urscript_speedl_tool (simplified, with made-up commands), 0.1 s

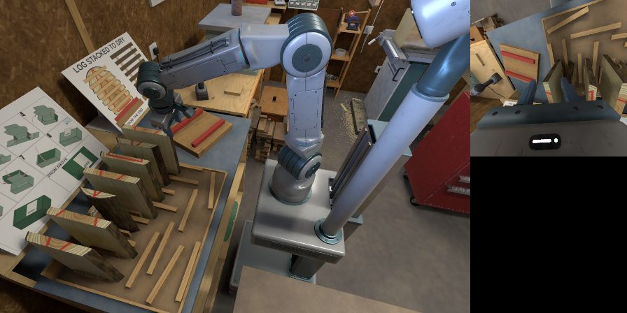R -194 491 587, 0 94 35, -34 33 -88, 50. Base. Camera 844, 1 73 68, 100 -2 0

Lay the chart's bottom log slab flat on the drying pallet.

speedl(in_tool([-0.166, 0.160, 0.043, -0.25, 0.13, -0.12]), a=5)
rq_move(139)
set_base([0.000, 0.000, 0.00])
